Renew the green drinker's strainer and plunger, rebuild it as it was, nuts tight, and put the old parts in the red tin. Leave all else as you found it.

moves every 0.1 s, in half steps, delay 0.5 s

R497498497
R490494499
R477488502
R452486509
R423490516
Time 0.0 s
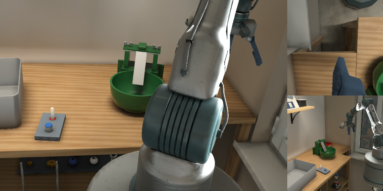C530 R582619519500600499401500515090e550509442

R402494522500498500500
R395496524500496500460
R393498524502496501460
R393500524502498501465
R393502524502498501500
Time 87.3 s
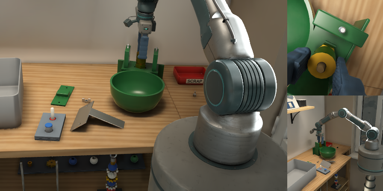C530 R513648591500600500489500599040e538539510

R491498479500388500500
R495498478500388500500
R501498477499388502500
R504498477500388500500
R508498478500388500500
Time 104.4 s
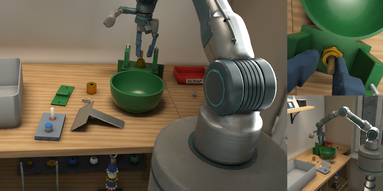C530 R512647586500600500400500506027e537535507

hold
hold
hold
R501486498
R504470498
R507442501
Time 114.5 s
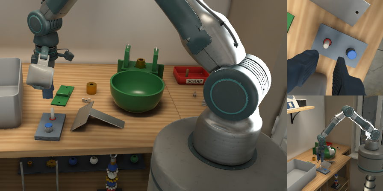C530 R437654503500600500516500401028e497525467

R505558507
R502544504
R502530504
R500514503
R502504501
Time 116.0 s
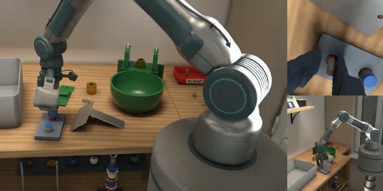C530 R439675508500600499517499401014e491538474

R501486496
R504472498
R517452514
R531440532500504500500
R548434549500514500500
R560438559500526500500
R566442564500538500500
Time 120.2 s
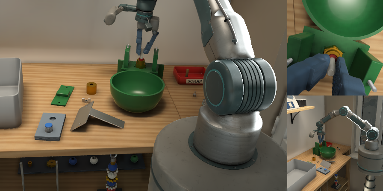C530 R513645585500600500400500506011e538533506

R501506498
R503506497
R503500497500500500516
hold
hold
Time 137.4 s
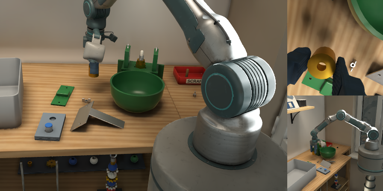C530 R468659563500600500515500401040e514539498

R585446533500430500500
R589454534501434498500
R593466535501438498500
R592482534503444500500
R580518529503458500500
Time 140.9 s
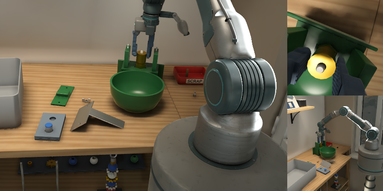C530 R519647586500600499600500502040e541533507

R502502491500536500500
R500502487500564500500
R496502483500588500500
R492502482500604500500
R489502482499610502500
R486502485499614502500
R484502489499614502500
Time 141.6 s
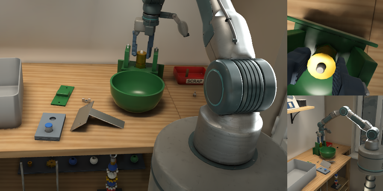C530 R519647585500600499599500489040e541533507

R481502494497614503500
R481502497499612504500
R482502503500612503500
R484502507500614503500
R485502511500614503500
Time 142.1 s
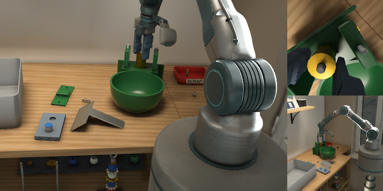C530 R516648581501600500549500413040e539531505

R488502514500614503500
R491504516500612503500
R496504517500612503500
R500504518502614504500
R504504520503614503500
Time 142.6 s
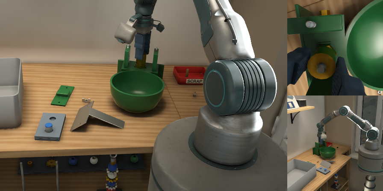C530 R512648581501600500458500409040e536533505

R508504518502612501500
R513504516502612501500
R517504514502614501500
R519504511502614501500
R522504505502614501500
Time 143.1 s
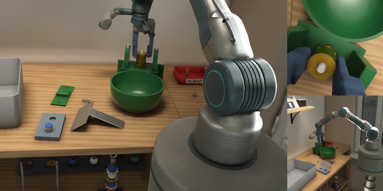C530 R509648586501600499400501504040e535537508

R523504501503612500500
R523504498501612498500
R524504494501612498500
R520502489501610498500
R519504487498600499500
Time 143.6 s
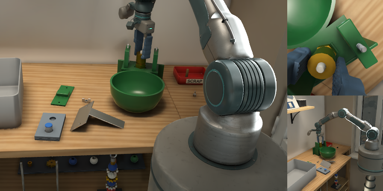C530 R512648590500600499455501589040e537539510

R513502488498574499500
R508504491498548499510
R505504494498524499509
hold
hold
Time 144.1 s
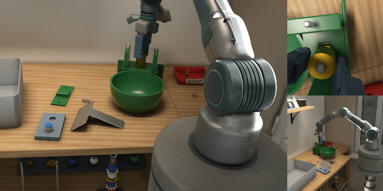C530 R517648590500600501555500584040e540537509

R503494497500498500500
R501492498500486500500
R500494503500468500500
R496496507500440500500
R491498508500416500500
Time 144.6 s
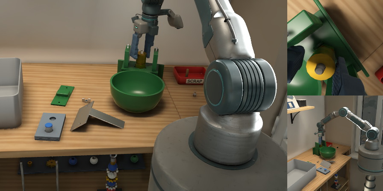C530 R518649589500600500583500556049e540536509

R485498505502400501500
R482496503502394501500
R482496500503392500500
R480496496503390500500
R481498492500390500500
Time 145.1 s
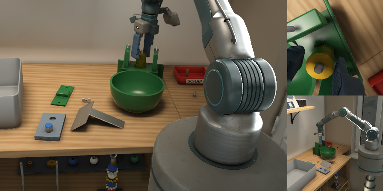C530 R518648590500600500566500575049e540537510

R484496489500390500500
R487498484502390501500
R490496481502392501500
R493496478500392500500
R495496478500390500500
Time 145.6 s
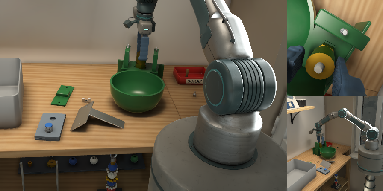C530 R512648591500600501474500596049e537539510

R502498476500390500500
R507496477500392500500
R510496479500392500500
R514498480500390500500
R517498483500390500500
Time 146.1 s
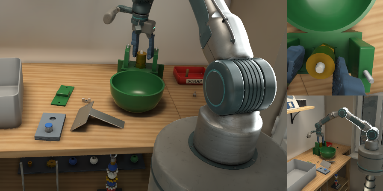C530 R509648588500600501407500537049e535537508

R520496486498392499500
R522496490500392497500
R521498494501392498500
R520498498500396500500
R520496501500404500500
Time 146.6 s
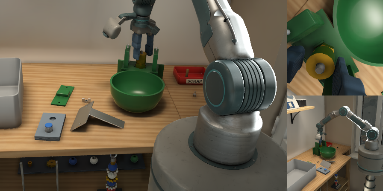C530 R510648582499600500428500431049e536533505

R516496503501430498500
R507496504501456498500
R502498501500478500500
R501498498500494500500
hold
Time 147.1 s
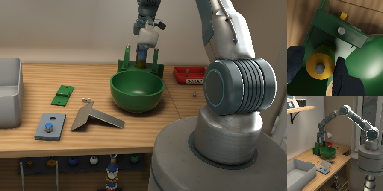C530 R515648580500600500521500402049e539531505

hold
R501496498500500500482
hold
hold
hold
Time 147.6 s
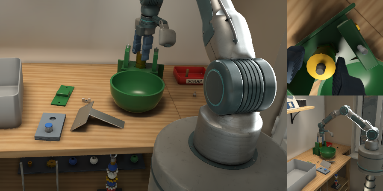C530 R517648581500600499556500417049e540531505

hold
hold
R500498497500508500500
R498498496500522500500
R494498495500546500500
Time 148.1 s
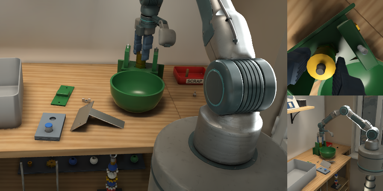C530 R517648581500600499556499417040e539531505

R488498495500574500500
R485498495500594500500
R484498500499604502500
R483498504500608503500
R484498507500610503500
R487498510500610503500
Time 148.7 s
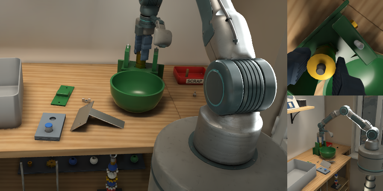C530 R516648581500600499540499408040e539531505

R490498512500608503500
R493498515500608503500
R496498517500610503500
R500498518502610501500
R504498517502610501500
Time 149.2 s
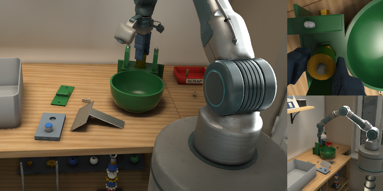C530 R512648581501600499457500410040e536533506

R507498516502610501500
R511498515502610501500
R515498513502610501500
R518498510502608501500
R520498507502608501500
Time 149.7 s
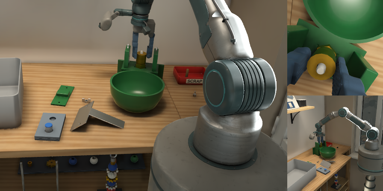C530 R509648586501600499400501501040e535537508

R521498503502610501500
R523498498500610500500
R521498494501608498500
R519498490501606498500
R518498489498602499500
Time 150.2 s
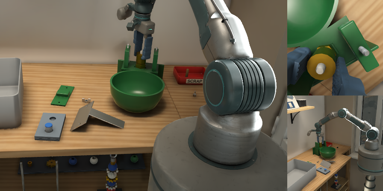C530 R511648590500600499441501581040e537539510

R513498488498584499500
R509498489498556499500
R505498494498530499510
R504498495498512499509
hold
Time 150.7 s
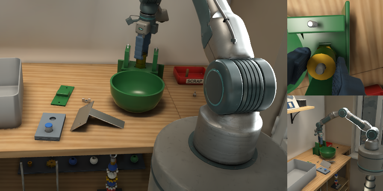C530 R516649590500600500548500588040e539537510

R503496497500500500500
R501496498500492500500
R502496501500478500500
R499498507500454500500
R492496509502428501500
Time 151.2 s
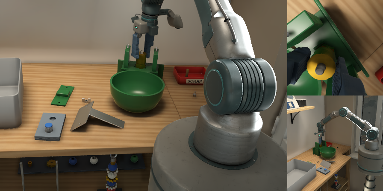C530 R518649589500600500583500556046e540536509

R486498507502406501500
R483496504503396500500
R483496501501392498500
R481496497500390500500
R481498494502390501500
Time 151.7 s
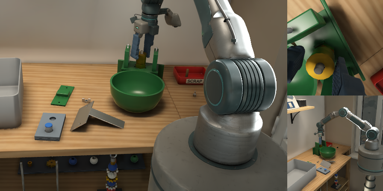C530 R518649590501600500572500570049e540537510

R482498490502392501500
R485496484500392500500
R487496481500390500500
R491496479502390501500
R495496478502390501500
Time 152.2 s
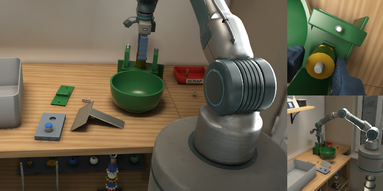C530 R514649591501600500494500600049e537540510

R500496479500392500500
R504498477500392500500
R508496478500390500500
R513496479500390500500
R516498482498392499500
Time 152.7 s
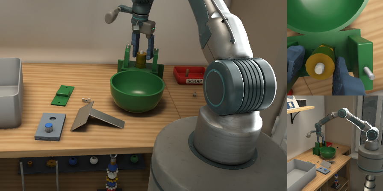C530 R509649588500600500407500536049e535538508

R517498486500392500500
R520496489500390500500
R521496491501390498500
R522498495501394498500
R521496500501400498500
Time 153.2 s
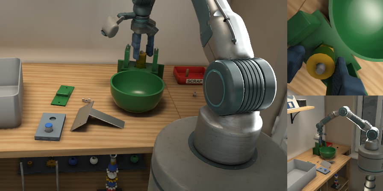C530 R510649582500600500421500438049e536533506

R517496502500416500500
R510496503500442500500
R506498502501468498500
hold
hold
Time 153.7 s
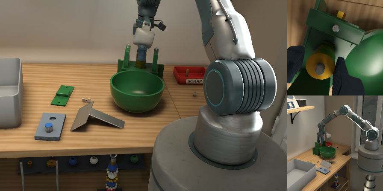C530 R515649580500600500512500401049e538531505

R501496498
R501496498500500500500
hold
hold
R501498498500500500482
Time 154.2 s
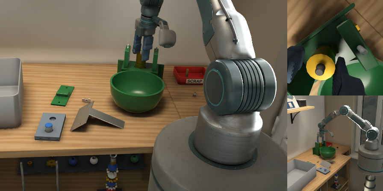C530 R517649581500600500556500417049e540531505

hold
hold
hold
hold
hold
R500498497500508500500
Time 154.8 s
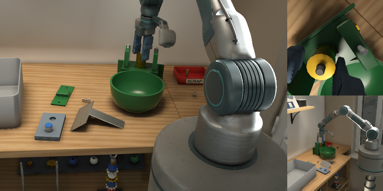C530 R517649581500600500556500417049e539531505

R498498496500522500500
R494498495500546500500
R488498495500574500500
R484498497499594502500
R483498498500604503500
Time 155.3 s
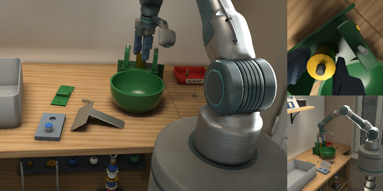C530 R517649582500600500556499417040e539532506

R483498504500608503500
R484498507500608503500
R485498511500610503500
R488498514500610503500
R491498516500610503500
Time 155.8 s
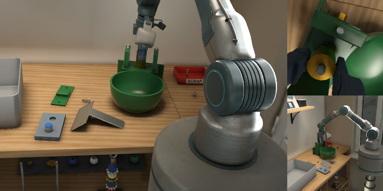C530 R514649581501600500496500400040e538532505

R496498517500610503500
R500498518500608503500
R503498518502608501500
R508498518502610501500
R513498516503610503500
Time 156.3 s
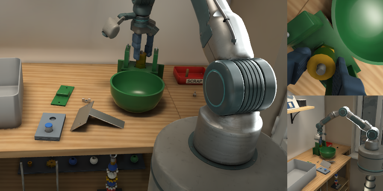C530 R510649583501600499418500443040e536534506

R515498513502610501500
R518498510502610501500
R520498507503610500500
R521498503501610498500
R523498498501608498500
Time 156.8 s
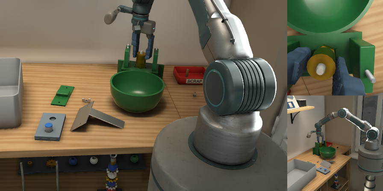C530 R509649588500600499409501541040e536538509

R522498495501608498500
R521498491500606500500
R518498489500602500500
R513498488498582499500
R509498489498556499500
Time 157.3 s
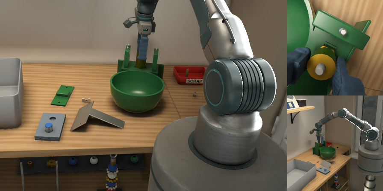C530 R513649591500600500490500599040e538539510

R507498492498532499500
hold
hold
R503498497500500500500
hold
